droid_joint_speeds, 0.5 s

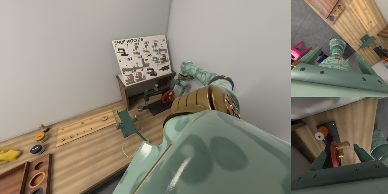R joints -44 65 51 62 118 -103 107, 176 -728 954, 10 15 -98, -85 52 -1, 88. L joints 139 12 -100 77 -91 125 -160, 410 37 1367, 0 0 -100, 0 -100 0, 110. Torso joints 407. Base. Head -60 42. Camera 86 -73 1451, 37 -64 -67, -87 -50 0

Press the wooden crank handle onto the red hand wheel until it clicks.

[0.06, 0.01, -0.11, -0.04, -0.02, 0.08, -0.05, 0.20, 0.00, 0.00, 0.00, -0.01, 0.00, 0.00, 0.00, 0.00, 0.000, 0.000, 0.000, 0.000, 0.00, 0.00]
